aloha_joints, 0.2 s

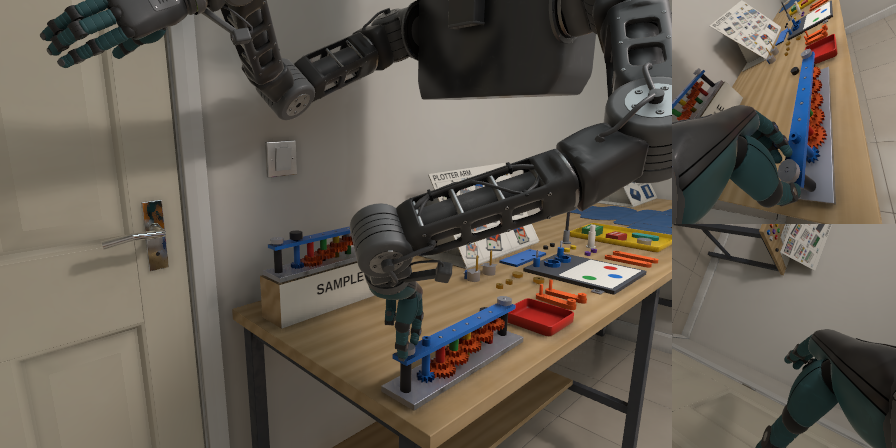R joints 63 11 -46 79 0 -80 -29, 745 -135 534, 53 -72 -44, 75 64 -15, 96, tips 15 -12 123, 21 106 124, 4 106 125, -13 107 122. L joints 45 29 -75 72 90 -84 -113, 413 131 95, 0 1 -100, 86 51 0, 34, tips 15 -22 125, 24 -71 125, 6 -72 126, -10 -40 66. Torso joints 635. Base. Camera 923 579 451, -62 -75 -23, -77 64 -2
[0.783, 0.501, -1.302, 1.254, 1.573, -1.462, -1.977, 0.36, 0.015, -0.022, 0.125, 0.024, -0.071, 0.125, 0.006, -0.072, 0.126, -0.010, -0.040, 0.066, 1.101, 0.186, -0.796, 1.384, -0.005, -1.389, -0.512, 1.00, 0.015, -0.012, 0.123, 0.021, 0.106, 0.124, 0.004, 0.106, 0.125, -0.013, 0.107, 0.122, 0.635, 0.000, 0.000, 0.000]

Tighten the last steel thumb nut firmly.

[0.674, 0.647, -1.214, 1.419, 1.596, -1.178, -1.595, 0.35, 0.015, -0.022, 0.124, 0.024, -0.071, 0.125, 0.006, -0.072, 0.126, -0.010, -0.040, 0.065, 1.103, 0.185, -0.796, 1.384, -0.004, -1.391, -0.513, 1.00, 0.015, -0.012, 0.123, 0.021, 0.106, 0.124, 0.004, 0.106, 0.125, -0.013, 0.107, 0.122, 0.633, 0.000, 0.000, 0.000]
